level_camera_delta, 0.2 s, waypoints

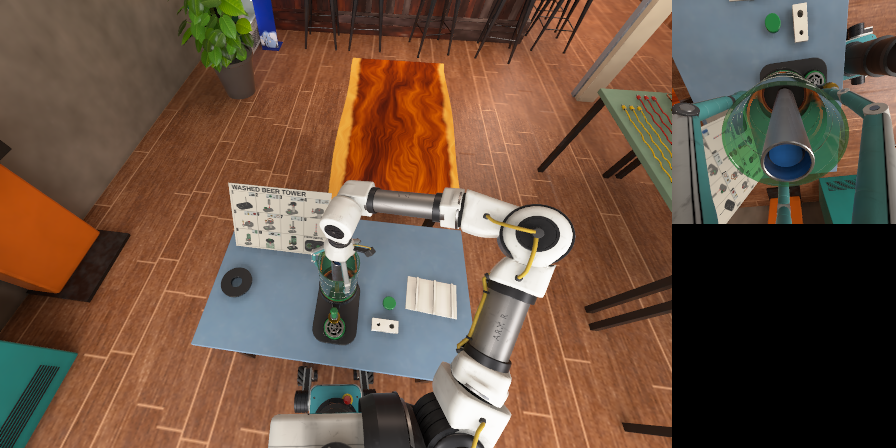R 6 805 331, -1 100 0, -71 -1 -71, 118, tips 0 -64 198, 58 31 199, -57 32 199. Base. Camera 1114, 0 85 53, 100 0 0

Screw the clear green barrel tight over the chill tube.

R499511500501501500485t500541497i448467491m555473491 B500500500
